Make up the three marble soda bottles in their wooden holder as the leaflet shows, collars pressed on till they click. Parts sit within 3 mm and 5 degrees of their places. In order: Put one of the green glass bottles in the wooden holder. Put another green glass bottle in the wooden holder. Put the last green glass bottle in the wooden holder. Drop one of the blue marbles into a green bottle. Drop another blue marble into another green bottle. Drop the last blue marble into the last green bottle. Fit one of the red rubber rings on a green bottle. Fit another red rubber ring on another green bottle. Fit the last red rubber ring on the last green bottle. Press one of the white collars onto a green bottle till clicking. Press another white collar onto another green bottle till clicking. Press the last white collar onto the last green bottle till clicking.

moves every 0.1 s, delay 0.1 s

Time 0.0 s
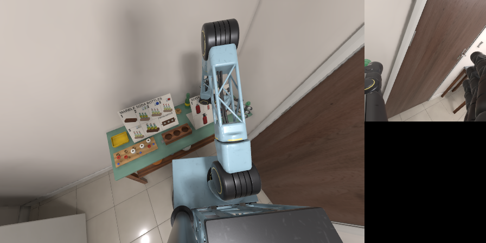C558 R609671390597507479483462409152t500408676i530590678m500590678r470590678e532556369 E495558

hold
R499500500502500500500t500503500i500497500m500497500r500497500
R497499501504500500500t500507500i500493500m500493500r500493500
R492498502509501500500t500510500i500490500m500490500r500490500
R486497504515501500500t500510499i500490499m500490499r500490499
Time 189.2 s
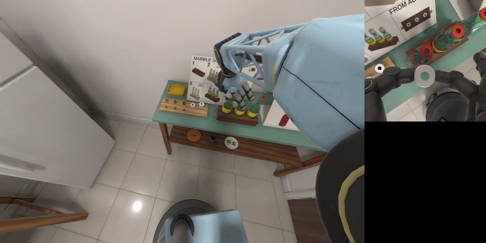C555 R564614372536590524567493426029t500472657i530595676m500524659r470595676e538517245 E583555

R500500500
hold
hold
R505500504
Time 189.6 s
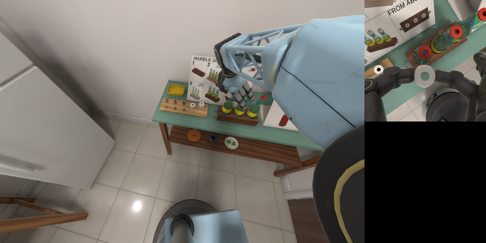C555 R565614372537590524567492426029t500472657i530595676m500524659r470595676e537517245 E583555

R510501508
R514502512
R514502512
R513501511
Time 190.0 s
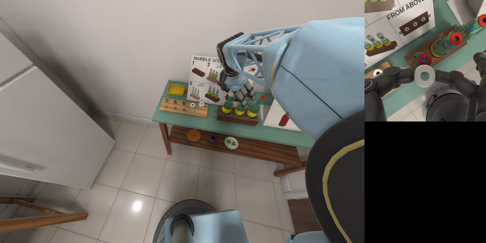C555 R568615375537590524567492426029t500472657i530595676m500524659r470595676e539519248 E583555

R510503508
R505505504
R502507501
R500508499
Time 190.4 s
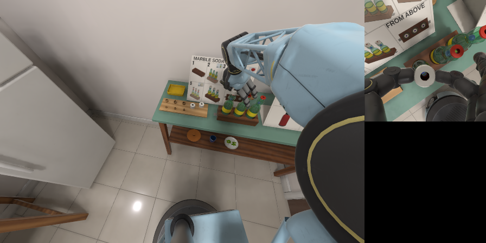C555 R573617379537590524567492426029t500472657i530595676m500524659r470595676e540521252 E583555

R500508500
hold
Rt500518490m500472486
hold
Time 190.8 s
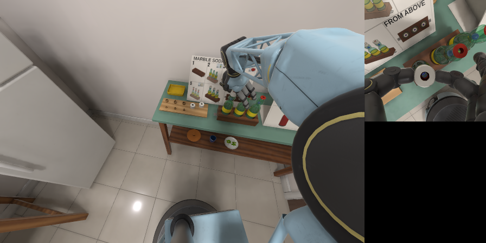C555 R573619379537590524567492426029t500472657i530595676m500524659r470595676e540522252 E583555

R500500499
hold
R500502499
R500504500
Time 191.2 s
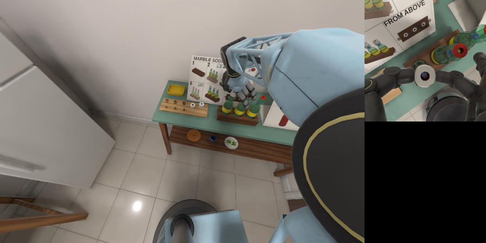C555 R573619379537590524567492426029t500472657i530595676m500524659r470595676e540522252 E583555

R500505500
R500505500
R500504500
R500506500
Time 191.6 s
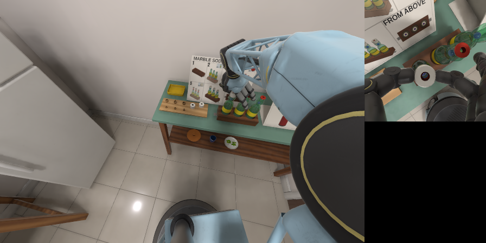C555 R573621379537590524567492426029t500472657i530595676m500524659r470595676e540522253 E583555

R500508500
R501510499
R501512500
R501513500t500517492m500471484
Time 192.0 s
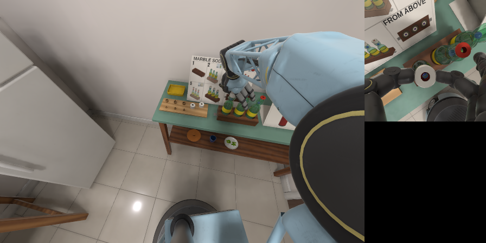C555 R573622379537590525567493426029t500472656i530595676m500525659r470595676e540522253 E583555

R501514500
R500501500500500500500
R500500500499500500500
hold
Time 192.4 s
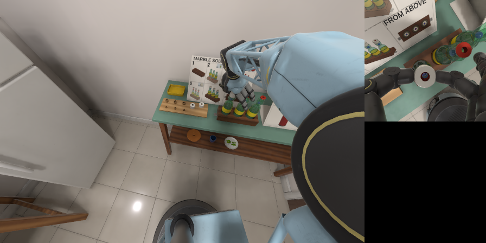C555 R572621379536590525567494426029t500472656i530595676m500524658r470595676e540522253 E583555

hold
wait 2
R500499498499500499500
R500497498
hold
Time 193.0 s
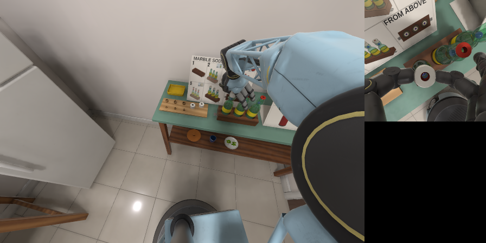C555 R572621379536590524567493426029t500472657i530595676m500524659r470595676e540522252 E583555

hold
hold
R500499499
R500500499t500514494m500478490
Rt500505498m500492497
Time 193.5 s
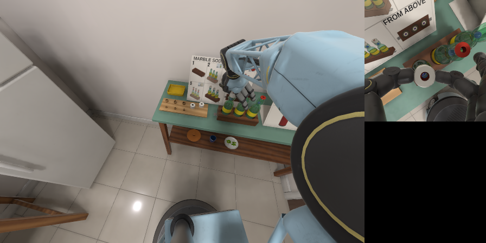C555 R573621379537590524567493426029t500471657i530595676m500524659r470595676e540522252 E583555

Rt500499500m500499500
Rm500500499
Rt500499500m500500499
Rt500499500
Rt500497500m500501500
Rt500493501i500510495m500506500r500510495
Rt500492501i500517491m500508500r500517491
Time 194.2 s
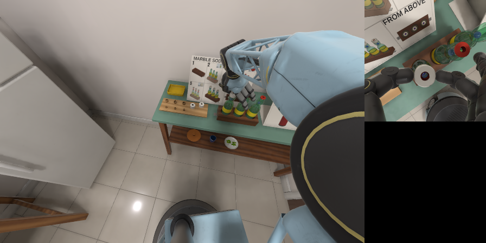C555 R573621378537590524567492426038t500467657i530597676m500528660r470597675e540522253 E583555

Rt500496500i500519489m500507500r500517490
Rt500499500i500515489m500503500r500516489
Rt500501500i500511491r500513490
Ri500510492m500499501r500510492
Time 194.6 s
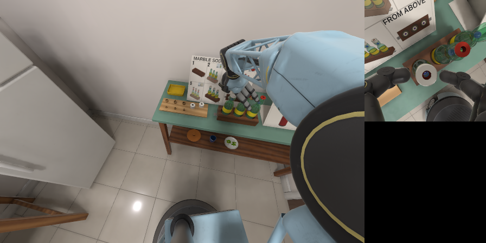C555 R572621378537590524567492426048t500463657i530616664m500534660r470616664e540522253 E583555

Rr500506495
Rm500499500
R500498500
R499492500
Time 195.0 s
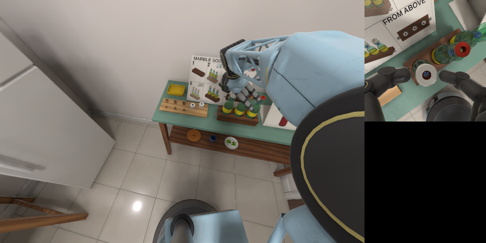C555 R572621379537590524567492426046t500464657i530624657m500533660r470624658e540522253 E583555

R498485500
R494476502
R488471505500501500500
R477473509500502500500i500500499
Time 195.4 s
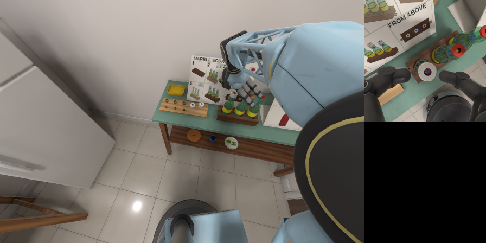C555 R570613379537590524567492426046t500464657i530624657m500533660r470624657e540521251 E583555

R468478513501503500500
R460485517501503501500i500501498
R455493518501503501500i500505496
R453504517501504500500i500505496
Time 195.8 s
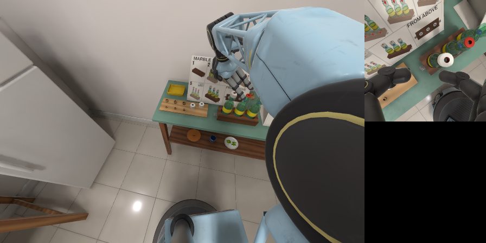C555 R556605385537590524564494423046t500464657i530620661m500533660r470624657e535523254 E583555

R454513515501504500500
R457522513501503500500
R461529510501502500500
R463535509501502501500
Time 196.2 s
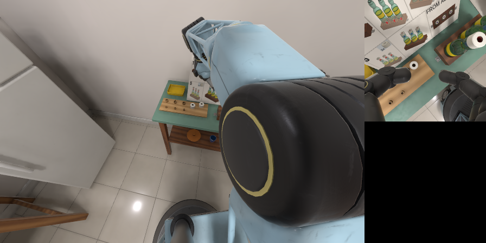C555 R534614392538590522559495420046t500464657i530625657m500533660r470624657e524531264 E583555

R467537508501502501500
R472542507
R477545505501501500500
R485546503
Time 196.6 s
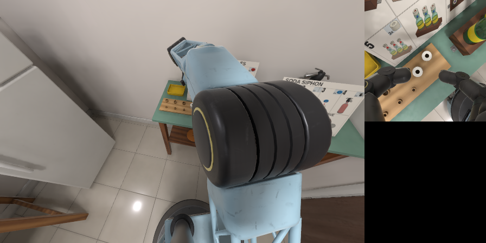C555 R523629395538590522557496418046t500464657i530625657m500533660r470624657e519536270 E583555

R491546502e495513513
R496541500e498511511
R499533499501500501500e497509508
R500524499e495507505
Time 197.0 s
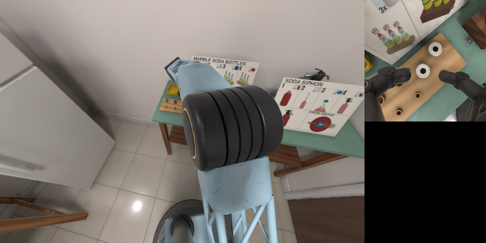C555 R519648396538590522557496418046t500464657i530625657m500533660r470624657e515543275 E583555

R501516499e494505503
R500508499500500500500
hold
R500499500
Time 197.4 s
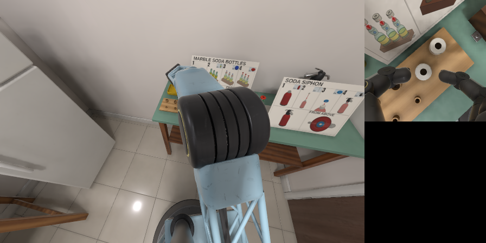C555 R519654396538590523557497418046t500464657i530625657m500533660r470624657e513545277 E583555

hold
R500501500
R500505499
R501510499
R501512500e495504503
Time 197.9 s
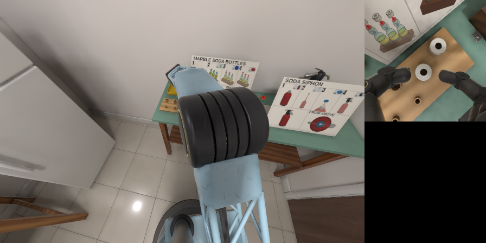C555 R519656396538590522557497418046t500464657i530625657m500533660r470624657e513546277 E583555

R500512500e493505503
R499511500e494504502
R501511499e495504503
R500511500e496504502
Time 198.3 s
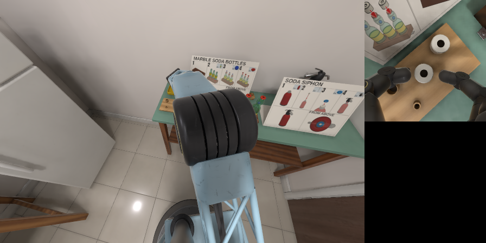C555 R519661396538590522557497418046t500464657i530625657m500533660r470624657e510548279 E583555

R499510500e496505502
hold
R501501499
Rm500499500
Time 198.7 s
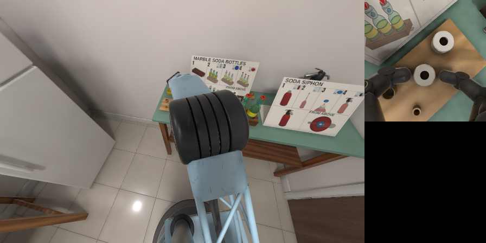C555 R519665396538590522557497418046t500464657i530625657m500533660r470624657e509549279 E583555

Rt500504500m500495500
R500499500
Rm500495500
Rt500505500m500495500
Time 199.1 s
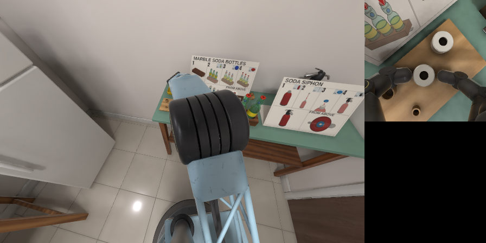C555 R519665396538590522557497418040t500466657i530625657m500530660r470624657e509549279 E583555

Rt500505500m500495500
Rm500495500
Rt500502499i500499501m500495498
Rt500508496i500496503m500484492r500495504
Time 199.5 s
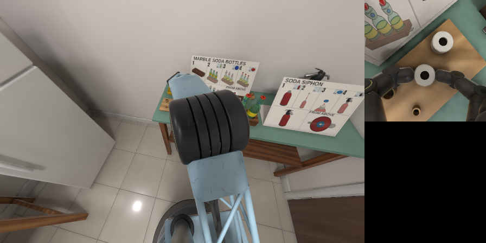C555 R519664396538590522557497418032t500470658i530625657m500525660r470624657e509549279 E583555

Rt500515492i500493506m500475485r500493506
Rt500517491i500493506m500473484r500492506
Rt500518492i500492506m500472485r500492506
Ri500492506r500492506
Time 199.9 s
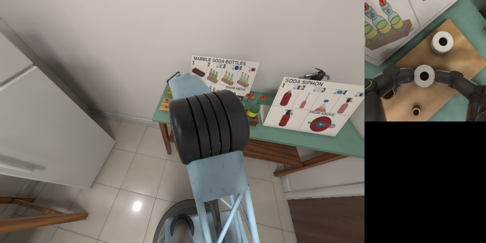C555 R519664396538590522557497418028t500472657i530617664m500523658r470615664e509549279 E583555

Ri500492506r500492505
Ri500492505r500492505
R500498500i500492505r500492505
R500491500r500492505
